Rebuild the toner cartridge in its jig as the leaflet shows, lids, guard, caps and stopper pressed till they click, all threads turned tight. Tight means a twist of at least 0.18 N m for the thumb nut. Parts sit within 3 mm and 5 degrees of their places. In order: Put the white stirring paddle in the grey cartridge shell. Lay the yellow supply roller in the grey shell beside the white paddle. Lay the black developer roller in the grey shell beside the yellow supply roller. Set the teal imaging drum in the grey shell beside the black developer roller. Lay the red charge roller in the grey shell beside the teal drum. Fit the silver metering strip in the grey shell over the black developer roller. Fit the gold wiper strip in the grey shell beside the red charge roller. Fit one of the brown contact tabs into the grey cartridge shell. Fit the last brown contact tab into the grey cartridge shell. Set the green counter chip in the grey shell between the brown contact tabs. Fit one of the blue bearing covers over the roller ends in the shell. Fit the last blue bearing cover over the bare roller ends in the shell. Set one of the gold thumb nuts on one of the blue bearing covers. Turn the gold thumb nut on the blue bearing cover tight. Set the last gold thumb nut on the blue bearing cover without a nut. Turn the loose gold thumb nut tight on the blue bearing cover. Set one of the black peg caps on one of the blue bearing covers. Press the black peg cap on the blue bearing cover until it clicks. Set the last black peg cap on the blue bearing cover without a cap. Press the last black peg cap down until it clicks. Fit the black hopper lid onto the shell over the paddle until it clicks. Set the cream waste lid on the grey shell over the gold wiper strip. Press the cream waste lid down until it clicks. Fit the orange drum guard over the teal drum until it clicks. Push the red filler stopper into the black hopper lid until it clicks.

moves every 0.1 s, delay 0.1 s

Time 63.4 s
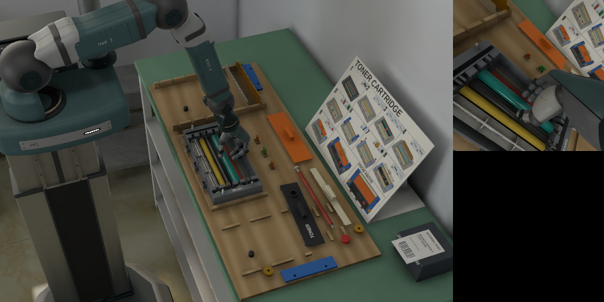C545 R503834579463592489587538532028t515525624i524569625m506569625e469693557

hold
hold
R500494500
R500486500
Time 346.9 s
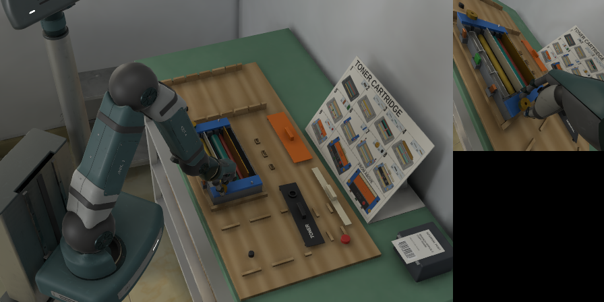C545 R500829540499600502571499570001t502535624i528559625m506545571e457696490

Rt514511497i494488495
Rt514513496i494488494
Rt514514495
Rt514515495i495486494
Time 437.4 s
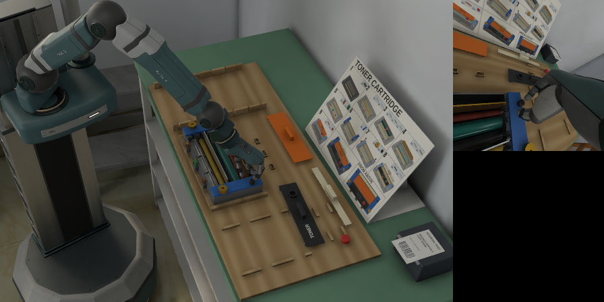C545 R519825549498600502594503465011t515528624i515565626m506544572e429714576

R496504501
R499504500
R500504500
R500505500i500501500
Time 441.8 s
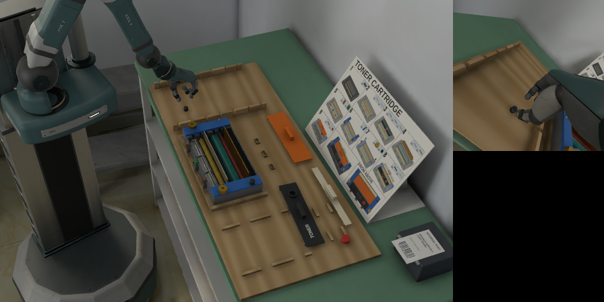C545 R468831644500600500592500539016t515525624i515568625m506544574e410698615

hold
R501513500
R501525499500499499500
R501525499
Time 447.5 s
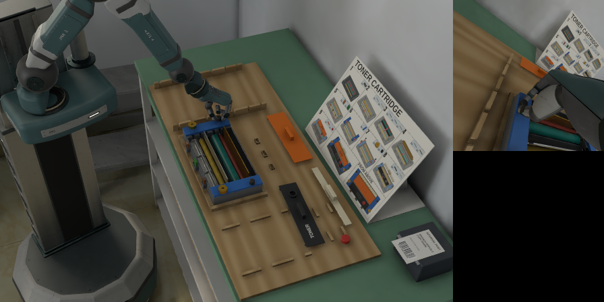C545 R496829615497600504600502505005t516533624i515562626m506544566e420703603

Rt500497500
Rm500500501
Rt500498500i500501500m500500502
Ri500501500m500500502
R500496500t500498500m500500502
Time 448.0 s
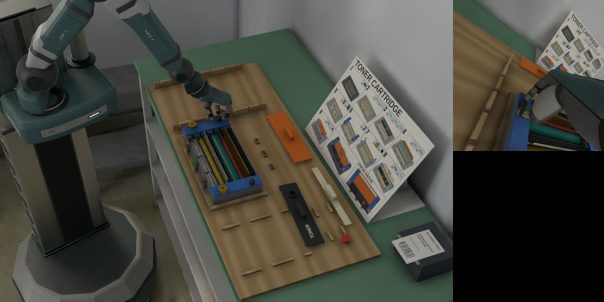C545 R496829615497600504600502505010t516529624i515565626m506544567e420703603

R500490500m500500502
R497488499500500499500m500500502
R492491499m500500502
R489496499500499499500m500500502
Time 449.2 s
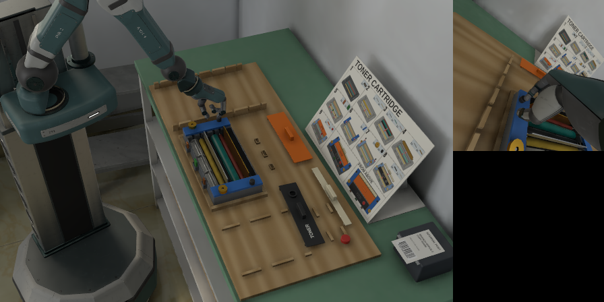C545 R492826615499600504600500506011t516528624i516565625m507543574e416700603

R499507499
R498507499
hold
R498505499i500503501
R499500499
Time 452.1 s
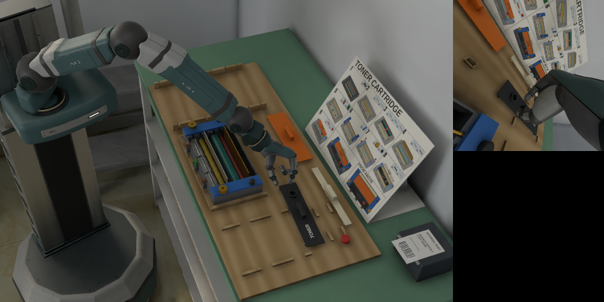C545 R545829545510591460598499521014t515526624i515567626m507544574e442732577

R522502470493497499500
R516501480495498499500
R508500490
R502500496499499500500
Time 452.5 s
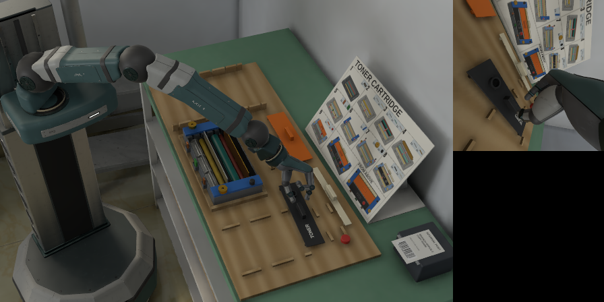C545 R555830533512587453597500525014t515526624i515567626m507544574e446745572

hold
R500500500
R500502500
R501512500499499499500
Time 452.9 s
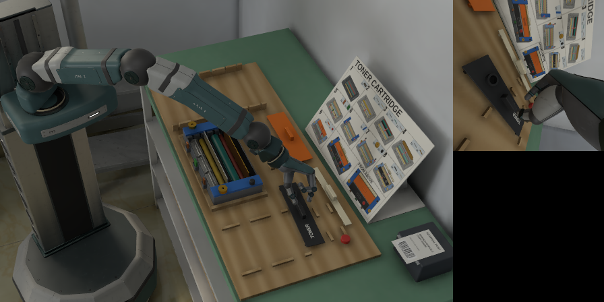C545 R556830531512587451597501526014t515526624i515567626m507544574e446746571

R501521500497498498500
R500521500
R500515500t499505500i500494500
R500511500
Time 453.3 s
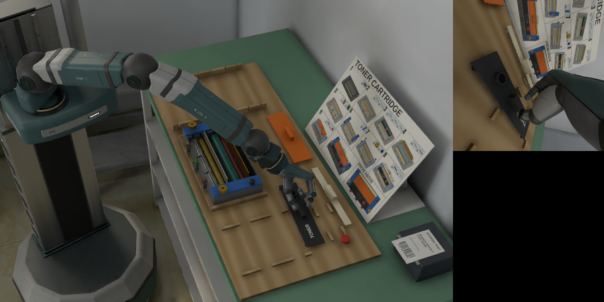C545 R556836531515585450596500528014t515526624i515567626m507544574e447750571

R500508500t500504500i501493499
Rt500504500i501493499
Rt500504500
Rt500504500i500496500
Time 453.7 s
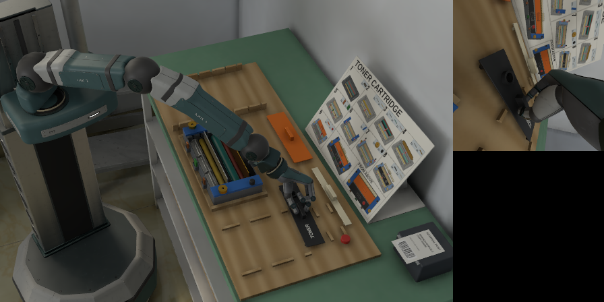C545 R556840531515585450596500528004t515532624i516559625m507544574e448752571

Rt500501500i500499500
Rt501508497i501492497m500500499
Rt502517494i503483493m500500497
Rt502522491i504479490
Rm500500497
Rt502522492i504479491m500500497
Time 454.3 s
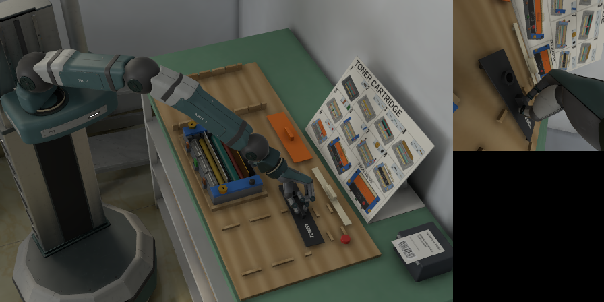C545 R556840531515585450596500528000t515534624i516556625m507544572e448752571

Rm500500497
Rm500500497
hold
R500499500i504479490m500500497
R500494500
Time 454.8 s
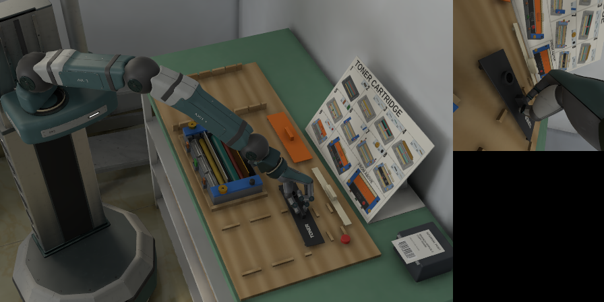C545 R556840531515585450596500528000t515535624i516556625m507544567e448752571

R500488500m500500497
R499483500
R500481500
R500487500m500501498
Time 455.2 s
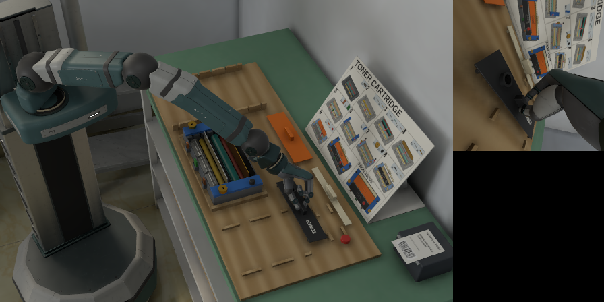C545 R556835531515585450596500528000t514535624i517556625m507544564e447749571

hold
hold
hold
R499486500
R497472499502502501500
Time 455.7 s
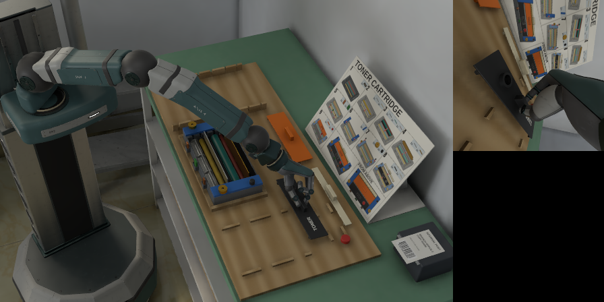C545 R556833531515585450596500528000t514535624i517556625m507545562e446747571

R489469497509509503500t504522491
R479475494517517505500
R474484492520522507500
R473492492520523507500
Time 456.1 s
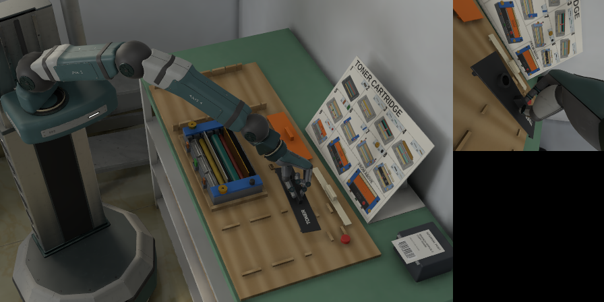C545 R551822530505591460599501515000t514535624i517555625m507545562e443739571

R473496492520525507500
R472499492519526508500
R472499491518526508500
R472499491516526508500
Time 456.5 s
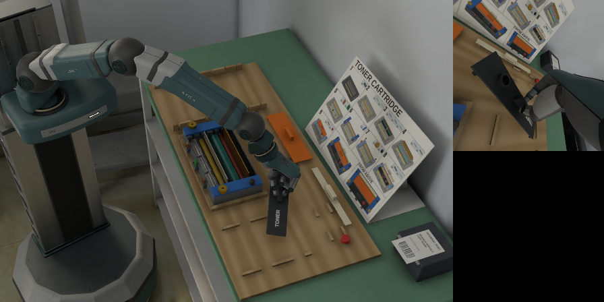C545 R539820528486598490597512480000t514535624i517556625m507545562e440735567

R471500492515527508500t505521492
R471501492515528509500
R471500492514528509500
R471500491512528509500
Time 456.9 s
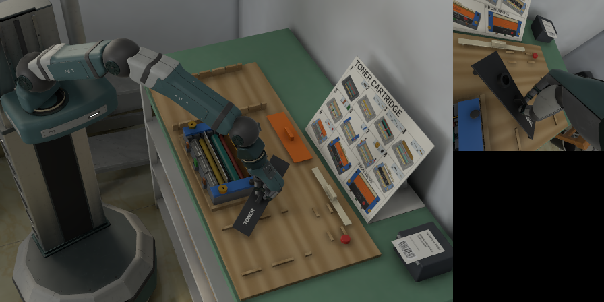C545 R526820526477595521580531449000t515535624i517555625m507545562e438733564

R471500492511528510500
R470500493511529510500
R470501493510529511500
R470501493509529511500
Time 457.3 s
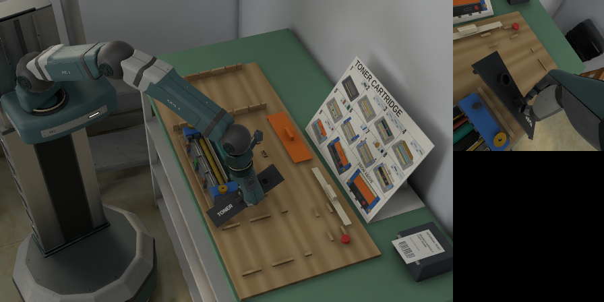C545 R515820524478587544552548430000t515535624i517555625m507545562e435732560

R470501494508529511500
R470500494507529512500
R470500495506529513500
R471500495505529513500
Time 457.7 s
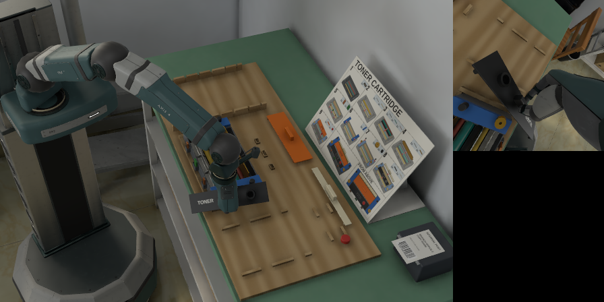C545 R501820522490577563504564423000t515535624i517555625m507545562e432730556

R470500495504528514500
R470500496504528515500
R471500496503528515500
R471500497502527516500
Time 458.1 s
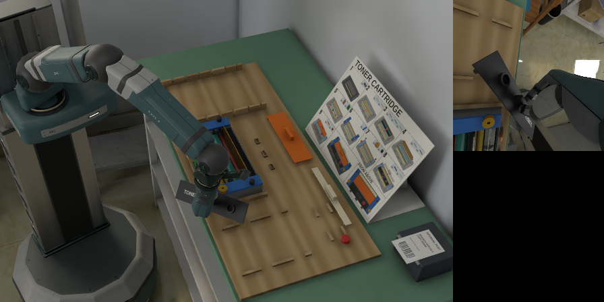C545 R489819519504572569459564435000t515535624i517555625m507545562e429730553

R470500497501527517500
R471500497501527518500t505522492
R472499498500526518500
R472500498499525519500
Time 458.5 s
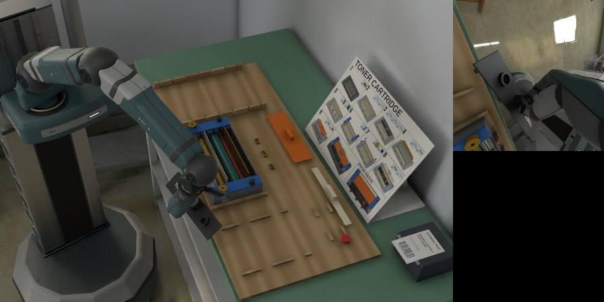C545 R476819517514573566423550461000t515535624i517555625m507545562e426730549

R471499498499525520500
R472500497499524521500
R472499498498523522500
R473499498497522522500
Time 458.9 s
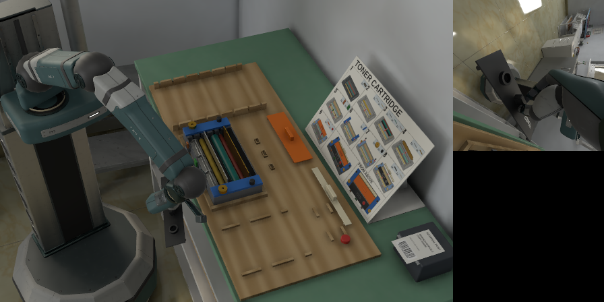C545 R465819516516578560404527490001t516535624i517555625m507545562e423731545

R475500498497520521500
R480500498498516518500
R489500499499509511500
hold
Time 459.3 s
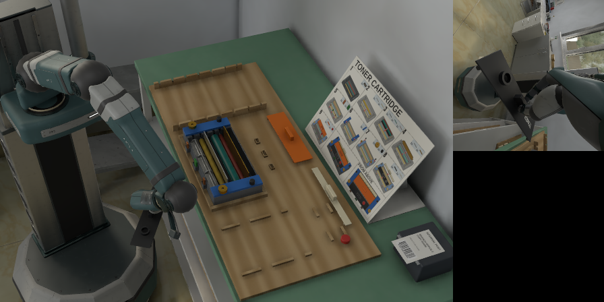C545 R452819514508585552403494523001t516535624i517555625m507545562e422734541

hold
hold
hold
R500499500
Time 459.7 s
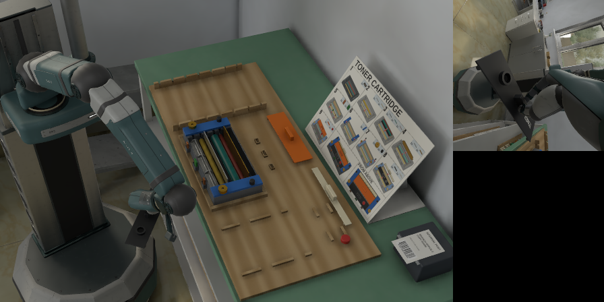C545 R451819514506586551404491526001t516535624i517555625m507545562e422735541

hold
R500499501
hold
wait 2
R506500510500497500500
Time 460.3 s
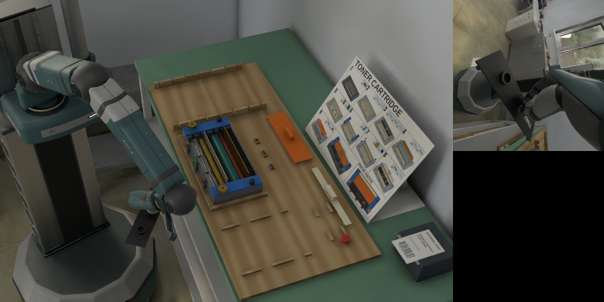C545 R451819514506586551404491526001t516535624i517555625m507545562e422735541

R514500521500494500500
R520499532500491499500
R524500538500489499500
R525500541500488499500
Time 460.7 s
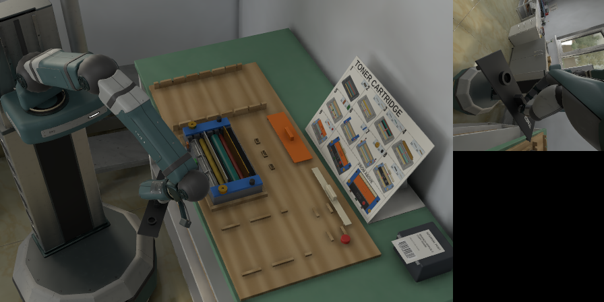C545 R458819525501586552402492515001t516535624i517555625m507545562e425733546

R526500541500488499500
R526500541500488498500
R525500540500488498500
R525500540500488498500
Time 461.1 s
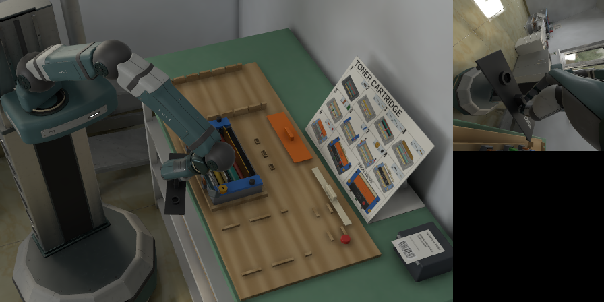C545 R469819543493586550400493497001t516535624i517555625m507545562e433730558

R525500540500488499500
R525500541501488499500
R525500540501488499500
R523501537500489498500
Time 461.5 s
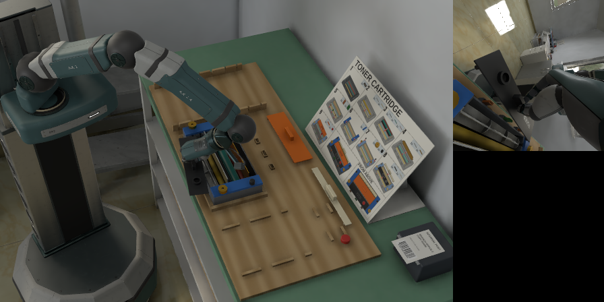C545 R478819559485586548402495480001t517534624i517555625m507545562e440732571

R520503531500491498500
R513508520501494499500
R507511509501497500500
R502507502
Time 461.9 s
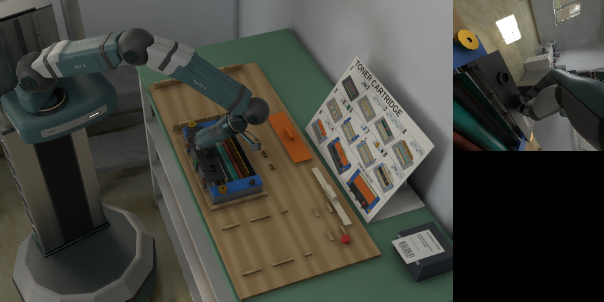C545 R487822574480586546406496466001t518535624i517555625m507545562e445736580

hold
R499500499t501522491i503480491
hold
hold
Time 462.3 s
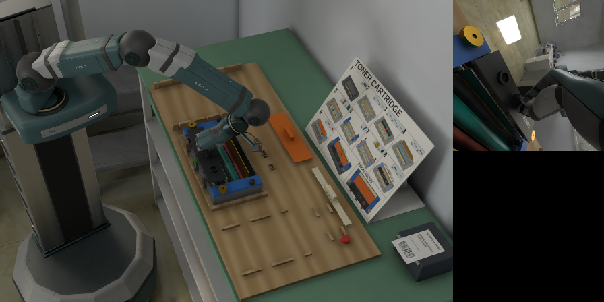C545 R487823574480586546406496466001t517535624i517555625m507545562e446738580

hold
hold
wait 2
R499495500
R500490501
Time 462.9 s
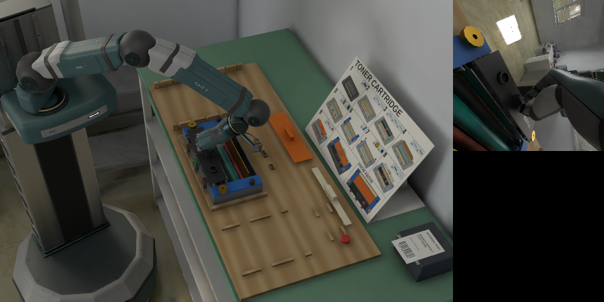C545 R487823574480586546406496466000t517535624i517556625m507545562e445738580

R502488506500498499500
R504490513501496498500
R508493526501492496500
R513496536502489494500
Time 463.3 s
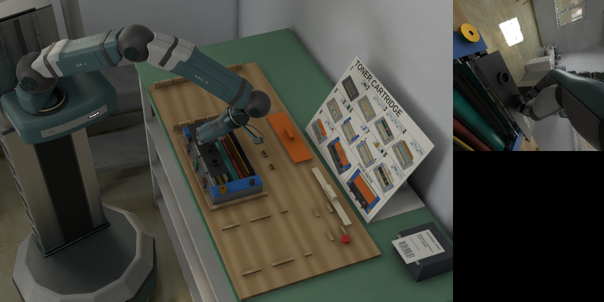C545 R488819578480586546408499462000t517535624i517556625m507545562e445735582

R514498540502488493500
R513499537502489494500
R510499527502491495500
R507500518502494497500
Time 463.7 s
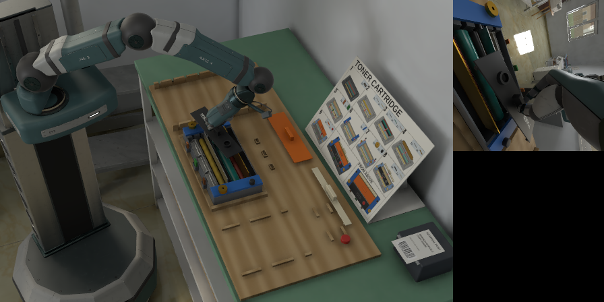C545 R494818594480587545416508447000t517535624i517556625m507545562e445733592

R503500508501497498500
Rt500521491
hold
R500499499
